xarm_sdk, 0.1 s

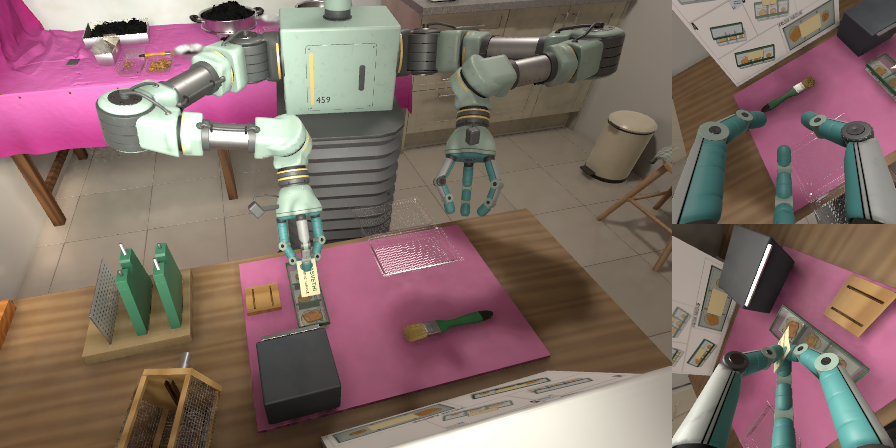R 525 -117 110, 64 7 -76, -76 -8 -64, 0, tips 0 -9 146, 6 3 146, -6 3 146. L 500 188 200, 65 -15 -74, 1 -98 21, 46, tips 0 31 147, 27 -16 147, -27 -15 147. Base. Camera 1051 -126 688, -73 9 -67, 12 99 1
right.set_servo_cartesian([525.2, -116.9, 109.6, -139.9, 0.2, -83.6])
right.set_gripper_position(0)
right.move_thumb(0.0, -8.7, 145.8)
right.move_index(5.8, 3.3, 146.2)
right.move_middle(-5.6, 3.3, 145.7)
left.set_servo_cartesian([499.7, 188.2, 200.0, 164.5, -39.6, 10.8])
left.set_gripper_position(274)
left.move_thumb(0.0, 30.7, 146.8)
left.move_index(26.9, -15.7, 146.8)
left.move_middle(-26.8, -15.4, 146.9)
base.move(0.0, 0.0, 0.0)

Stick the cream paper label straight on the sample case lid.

right.set_servo_cartesian([525.7, -117.2, 109.1, -140.1, 0.2, -83.6])
right.set_gripper_position(2)
right.move_thumb(0.0, 0.5, 141.3)
right.move_index(-7.3, -3.8, 138.0)
right.move_middle(7.0, -3.7, 137.7)
left.set_servo_cartesian([499.4, 188.0, 199.3, 164.5, -39.6, 10.8])
left.set_gripper_position(277)
left.move_thumb(0.0, 30.9, 146.9)
left.move_index(27.2, -15.7, 147.0)
left.move_middle(-27.1, -15.5, 147.0)
base.move(0.0, 0.1, 0.0)
